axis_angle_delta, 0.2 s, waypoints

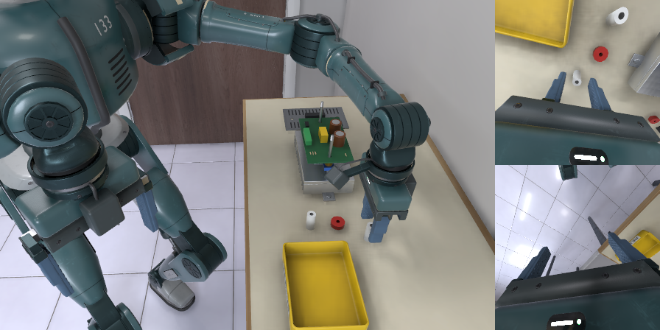R 391 -144 946, 0 0 -100, 0 100 0, 110. L 569 225 799, 0 0 -100, -68 73 0, 43. Base. Camera 710 -232 1325, -52 54 -66, 74 67 -3

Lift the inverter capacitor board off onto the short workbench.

right position: 0.0 0.0 0.0
left position: 0.0 0.0 4.0; rotation: -0.16 -0.97 -0.16 0.3
base: 0.0 0.0 0.0
